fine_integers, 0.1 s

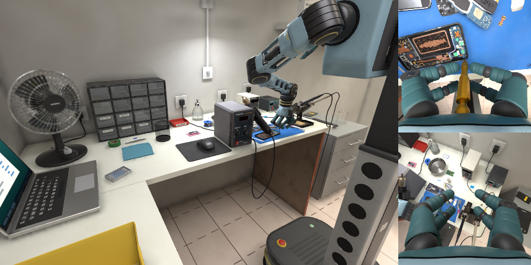R 470 -222 1169, 58 27 -77, 42 -91 0, 35, tips 19 -26 131, 19 26 131, -19 26 131, -19 -26 131. L 372 -36 788, 1 0 -100, -12 -99 0, 13, tips 19 15 109, 19 -15 109, -19 -14 109, -19 15 109. Base. Camera -353 844 1214, 82 -41 -39, -46 -89 -2
46968,-22172,116851,-27547,-6068,-9971,3482,1862,-2551,13096,1857,2551,13099,-1857,2558,13093,-1857,-2604,13090,37201,-3594,78815,-31357,1835,-107,1329,1857,1466,10946,1857,-1483,10948,-1857,-1414,10911,-1857,1484,10886,0,0,0

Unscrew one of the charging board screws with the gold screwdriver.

46983,-22183,116842,-27539,-6065,-9977,3435,1862,-2527,13092,1857,2555,13094,-1857,2557,13098,-1857,-2672,13075,37150,-3478,78558,-31333,2105,-50,1311,1857,1475,10940,1857,-1511,10935,-1857,-1453,10844,-1857,1449,10848,8,-1,-1
